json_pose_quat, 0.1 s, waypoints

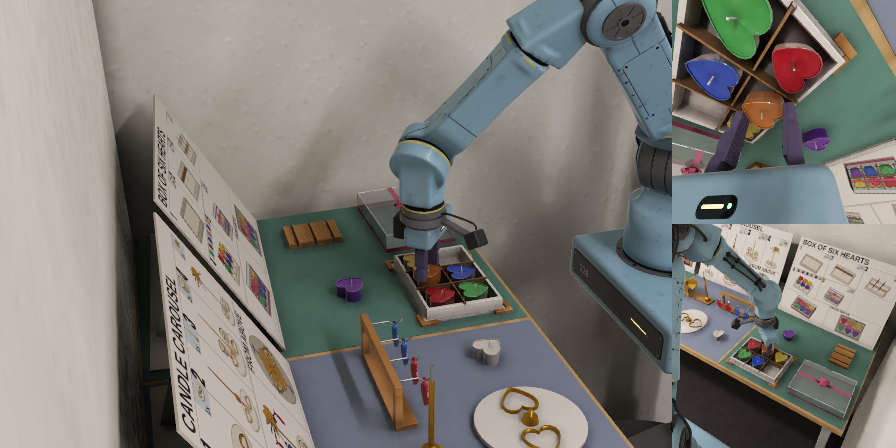R 508 36 47, 0 0 -100, 63 78 0, 41. Camera 878 1160 745, -18 -87 -46, -97 23 -4
{"arm": {"position": [0.508, 0.036, 0.047], "rotation": [0.002, 0.334, 0.943, 0.000], "gripper": 0.041}}

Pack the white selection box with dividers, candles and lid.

{"arm": {"position": [0.507, 0.036, 0.042], "rotation": [0.001, 0.340, 0.941, 0.000], "gripper": 0.032}}
